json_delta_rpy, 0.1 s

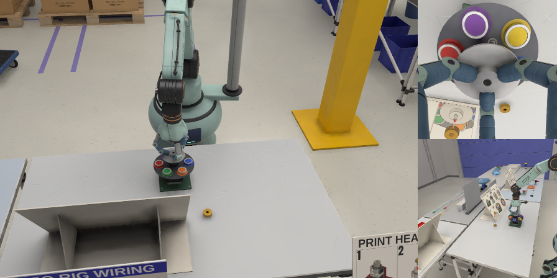R 411 -21 114, 0 0 -100, 16 99 0, 24, tips 0 -21 131, 18 10 131, -17 9 131. Base. Camera 1454 64 990, -79 2 -61, 1 100 2

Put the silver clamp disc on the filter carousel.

{"arm": {"position": {"x": 0.1, "y": -0.1, "z": -2.5}, "grip": 0.07}}
